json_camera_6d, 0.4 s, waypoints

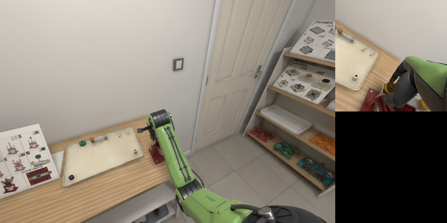R -79 125 724, 0 78 62, -33 -59 74, 18, tips 15 24 124, 15 70 125, 7 43 74, -10 41 66. Base. Camera 1581, 0 -80 -61
{"arm": {"position": [-0.079, 0.125, 0.724], "rotation": [-0.943, 0.206, -0.262, -0.334, -0.587, 0.738], "gripper": 0.018, "thumb": [0.015, 0.024, 0.124], "index": [0.015, 0.070, 0.125], "middle": [0.007, 0.043, 0.074], "ring": [-0.010, 0.041, 0.066]}, "base": [0.000, 0.000, 0.000]}

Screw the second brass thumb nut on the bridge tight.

{"arm": {"position": [-0.080, 0.122, 0.721], "rotation": [-0.943, 0.206, -0.261, -0.333, -0.587, 0.738], "gripper": 0.019, "thumb": [0.015, 0.023, 0.124], "index": [0.015, 0.070, 0.125], "middle": [0.007, 0.044, 0.074], "ring": [-0.010, 0.041, 0.066]}, "base": [0.000, 0.000, 0.000]}
